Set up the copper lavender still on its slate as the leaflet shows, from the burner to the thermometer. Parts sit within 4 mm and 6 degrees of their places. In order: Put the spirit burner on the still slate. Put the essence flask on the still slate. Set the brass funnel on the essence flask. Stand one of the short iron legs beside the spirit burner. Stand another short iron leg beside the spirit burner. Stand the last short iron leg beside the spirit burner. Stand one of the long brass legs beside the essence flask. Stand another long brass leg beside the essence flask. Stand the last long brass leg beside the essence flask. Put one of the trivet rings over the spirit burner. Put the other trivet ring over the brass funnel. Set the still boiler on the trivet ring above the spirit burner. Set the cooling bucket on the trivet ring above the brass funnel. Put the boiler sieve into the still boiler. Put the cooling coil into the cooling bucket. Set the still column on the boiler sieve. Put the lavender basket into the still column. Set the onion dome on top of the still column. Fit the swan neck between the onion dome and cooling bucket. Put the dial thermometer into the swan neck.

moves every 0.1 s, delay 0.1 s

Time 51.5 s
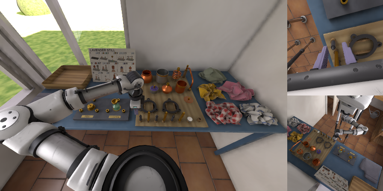C548 R491626334499600500502500600036e417563283

R509508495
R503504499
hold
hold
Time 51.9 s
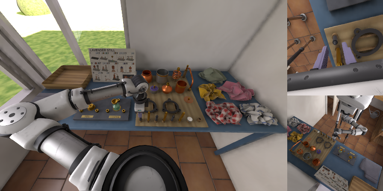C548 R494628332499600500502500600036e418564286

R500508500
R500516500499500500500
R500523500
R500525501
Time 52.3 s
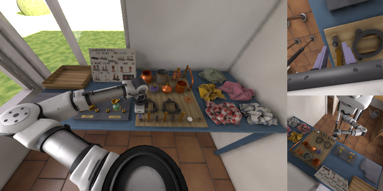C548 R494633332499600499502501600036e418565286

R500523500
R500517500
R500509500
hold
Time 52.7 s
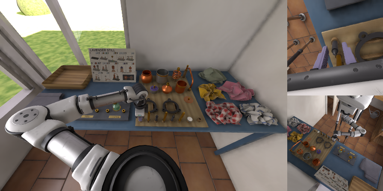C548 R494641332499600499502501600036e418570288

hold
R500500500500500500464
hold
hold
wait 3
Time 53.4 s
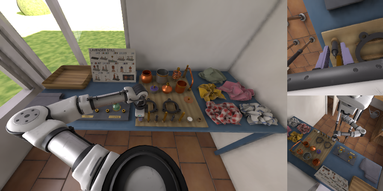C548 R494641332499600499502501600021e418571288

hold
hold
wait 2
R499491500e500492498
R497482501e499487495
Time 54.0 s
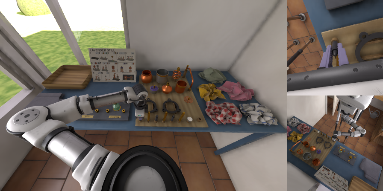C548 R494641332499600499502501600015e418571288

R486476502
R473474504
R459477507
R451482508e489495462
